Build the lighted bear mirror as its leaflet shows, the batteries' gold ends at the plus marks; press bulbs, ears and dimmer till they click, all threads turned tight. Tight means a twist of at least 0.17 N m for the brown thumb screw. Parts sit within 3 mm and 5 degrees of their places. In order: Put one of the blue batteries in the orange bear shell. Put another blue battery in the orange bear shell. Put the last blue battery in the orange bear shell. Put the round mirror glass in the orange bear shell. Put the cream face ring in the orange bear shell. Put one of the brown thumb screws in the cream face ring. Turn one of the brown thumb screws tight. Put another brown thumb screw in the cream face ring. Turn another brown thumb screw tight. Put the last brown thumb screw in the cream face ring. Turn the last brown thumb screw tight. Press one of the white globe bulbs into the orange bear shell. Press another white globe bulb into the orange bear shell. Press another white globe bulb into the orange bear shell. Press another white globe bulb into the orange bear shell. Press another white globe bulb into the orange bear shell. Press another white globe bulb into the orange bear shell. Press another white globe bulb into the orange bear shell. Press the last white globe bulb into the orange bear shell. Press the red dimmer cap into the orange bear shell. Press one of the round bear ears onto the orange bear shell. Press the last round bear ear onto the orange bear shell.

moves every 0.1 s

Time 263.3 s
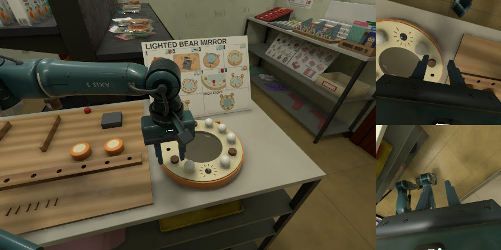C539 R597576274500600500594500465030e634532209 L487590327501600500403501476044e412535319 E517539

L438499495
L436499495
L436499495
L436500495
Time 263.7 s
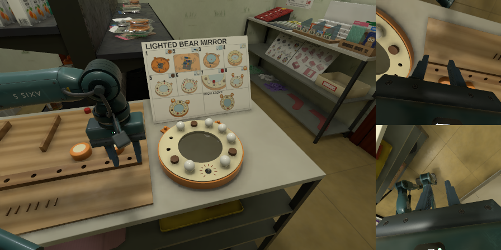C539 R597576274500600500594500465030e634532209 L463590325501600500403501476044e389538300 E517539

L437500496
L437499496
L436499496
L437499496e481508443
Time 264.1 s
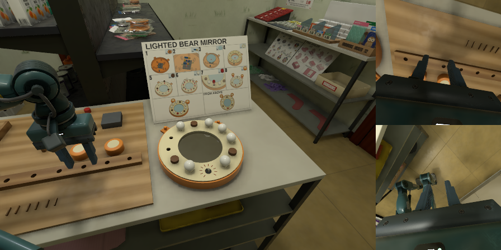C539 R597576274500600500594500465030e634532209 L432589323501600499403500476044e374541275 E517539

L437499496501500500500e488511447
L437500496e492509453
L437500496500500501500e496506461
L436499496e498506466
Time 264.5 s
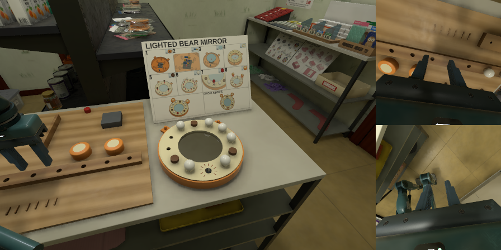C539 R597576274500600500594500465030e634532209 L408589321501600500403501476044e370544255 E517539

L435499496e500505473
L436500496e501505479
L437501496
L440503496501500501500
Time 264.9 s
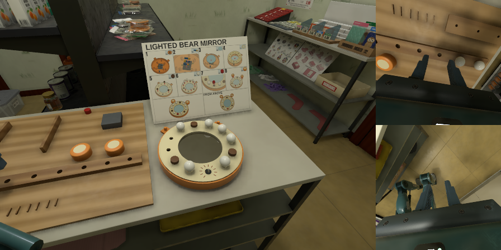C539 R597577274500600500594500465030e634532209 L377590319501600500403501476044e371547245 E517539

L454508497
L469513499
L485510500
L495504501500500501500
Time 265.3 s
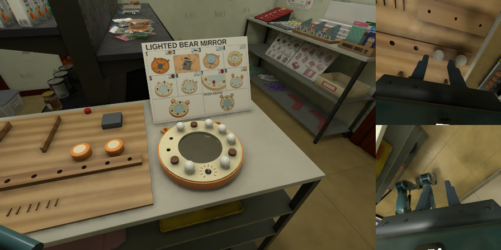C539 R597577274500600500594500465030e634532209 L363594317501600500403501476044e371546243 E517539

hold
hold
hold
hold
L501499500
